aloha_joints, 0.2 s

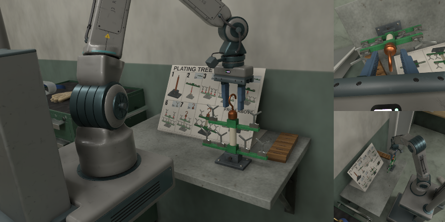R joints -16 20 -49 121 20 48 146, 421 -177 202, -1 0 -100, 19 98 0, 44. Torso joints 585. Base. Camera -352 -546 477, 73 60 -32, 61 -79 -8
[-0.284, 0.348, -0.862, 2.110, 0.352, 0.837, 2.545, 0.40, 0.585, 0.000, 0.000, 0.000]

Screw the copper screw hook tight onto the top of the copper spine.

[-0.305, 0.323, -0.866, 2.129, 0.326, 0.834, 2.536, 0.40, 0.586, 0.000, 0.000, 0.000]
